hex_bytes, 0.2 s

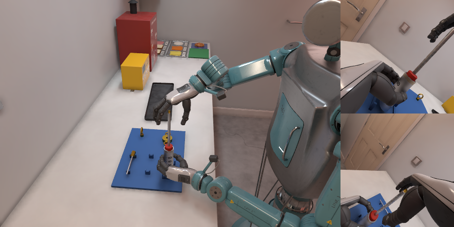R 8 476 686, -24 97 -7, -93 -25 -28, 76, tips 15 1 124, 21 92 125, 4 92 125. L 2 635 680, -33 12 94, 94 1 33, 29, tips 15 -23 124, 21 -67 125, 5 -68 125. Base. Camera 728, 1 54 84, 100 -1 0

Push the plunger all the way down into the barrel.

8017F381E80D7FC7F435E800800800800800800800800800800800800800800800D92800800800800800800800800800800800800
